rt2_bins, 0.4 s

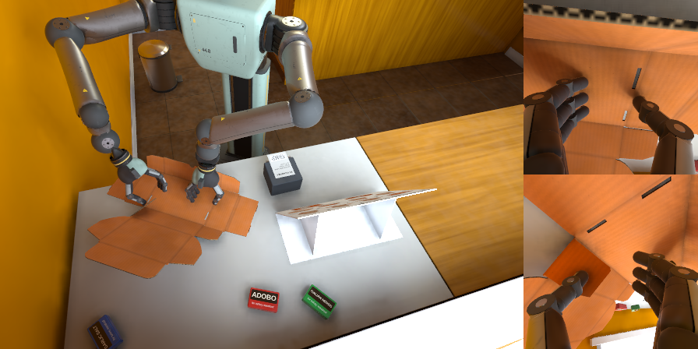R 621 -73 850, 12 47 -88, -90 42 10, 60, tips 0 -40 144, 23 38 146, 0 38 146, -23 37 146. L 554 91 804, 26 -6 -96, -3 100 -7, 60, tips 0 39 145, 23 -38 146, 0 -38 146, -23 -38 147. Base. Camera 987 420 1713, -55 -15 -82, -32 95 4

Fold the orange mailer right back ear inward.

0 131 140 118 119 123 127 135 128 128 129 128 128 128 128 128 128 128 128 128 128 128 128 128 128 128 123 128 128 128 128 128 128 128 128 128 128 128 128 128 128 128
